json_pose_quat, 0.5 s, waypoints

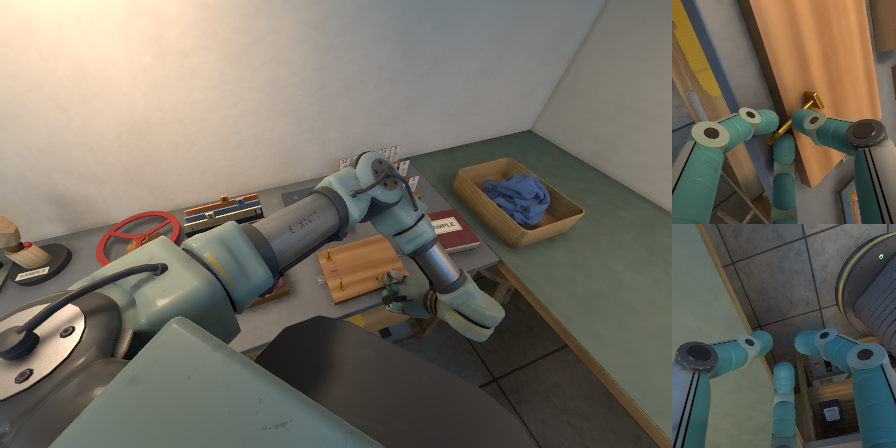R 163 -588 241, 0 0 -100, 0 100 0, 22, tips 0 -19 147, 16 9 146, -16 9 146. L 435 59 21, 30 63 -72, 32 64 70, 13, tips 0 16 146, 12 -7 146, -12 -7 147. Base. Head 28 48. Camera 95 33 624, 59 31 -75, 46 -89 0
{"right": {"position": [0.163, -0.588, 0.241], "rotation": [0.001, 0.000, -1.000, -0.001], "gripper": 0.022, "thumb": [0.000, -0.019, 0.147], "index": [0.016, 0.009, 0.146], "middle": [-0.016, 0.009, 0.146]}, "left": {"position": [0.435, 0.059, 0.021], "rotation": [0.083, 0.211, 0.903, 0.366], "gripper": 0.013, "thumb": [0.000, 0.016, 0.146], "index": [0.012, -0.007, 0.146], "middle": [-0.012, -0.007, 0.147]}, "base": [0.000, 0.000, 0.000], "head": [0.483, 0.844]}

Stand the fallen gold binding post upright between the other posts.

{"right": {"position": [0.163, -0.587, 0.242], "rotation": [0.000, 0.000, -1.000, 0.000], "thumb": [0.000, -0.019, 0.146], "index": [0.016, 0.010, 0.147], "middle": [-0.016, 0.010, 0.147]}, "left": {"position": [0.435, 0.059, 0.019], "rotation": [0.082, 0.212, 0.903, 0.364], "gripper": 0.000, "thumb": [0.000, 0.014, 0.145], "index": [0.005, -0.003, 0.144], "middle": [-0.004, -0.003, 0.144]}, "head": [0.465, 0.846]}
